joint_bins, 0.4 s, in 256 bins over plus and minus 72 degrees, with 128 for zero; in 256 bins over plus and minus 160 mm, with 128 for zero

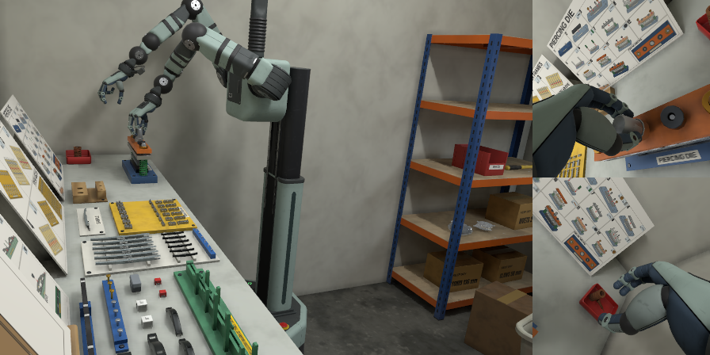R joints 152 9 8 111 11 -3 -6, 550 -201 253, 1 0 -100, 100 2 1, 38, tips 13 14 104, 20 65 106, 5 65 105, -8 34 56. L joints 121 -19 59 90 73 -1 39, 475 -57 158, 0 -1 -100, -92 -39 1, 19, tips 13 -20 104, 20 -50 105, 5 -52 105, -8 -34 55. Torso joints 800. Base. Camera 734 1629 470, -41 -87 -26, -91 40 8

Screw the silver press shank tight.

128 128 128 128 128 128 128 121 128 128 128 128 128 128 128 128 128 128 128 128 132 153 123 154 90 153 72 10 128 128 128 128 128 128 129 128 128 128 128 127 127 128 128 128
